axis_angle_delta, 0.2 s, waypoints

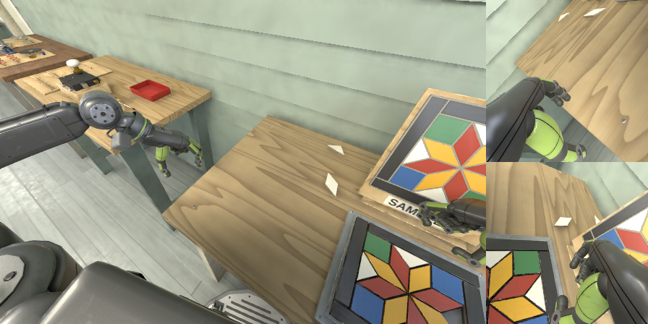R 362 -305 93, -7 9 -99, 77 64 1, 28, tips 16 17 107, 17 77 107, 6 44 74, -10 40 66, -21 39 59. L 360 297 92, -8 -9 -99, -75 66 0, 72, tips 15 -4 124, 24 -90 125, 6 -90 125, -9 -41 66, -22 -40 60. Base. Camera 96 25 476, 64 23 -73, 33 -94 0

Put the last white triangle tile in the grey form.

right position: 0.3 0.5 0.0; rotation: -0.16 -0.06 -0.99 1.5; thumb: 0.0 0.0 0.0; index: 0.0 -0.1 0.0; middle: 0.0 0.0 -0.1; little: 0.0 0.0 0.0
left position: 0.0 0.1 0.0; gripper: 7.2; thumb: 0.0 0.0 0.0; index: 0.0 0.0 0.0; middle: 0.0 0.0 0.0; ring: 0.0 0.0 0.0; little: 0.0 0.0 0.0
base: 0.0 0.0 0.0
